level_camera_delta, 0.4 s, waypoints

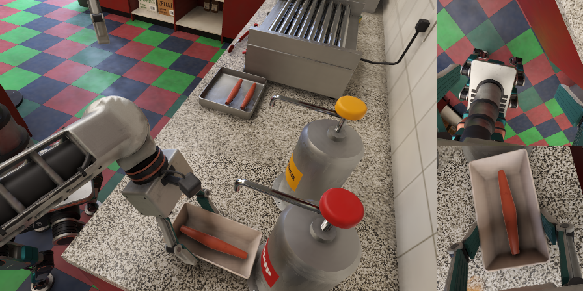R -4 501 226, 46 87 -18, -37 1 -93, 91. L -281 323 677, 0 100 0, 39 0 -92, 144. Camera 540, 5 74 67, 100 -6 0

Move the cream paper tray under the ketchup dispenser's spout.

R502506497499500500498 L500500500
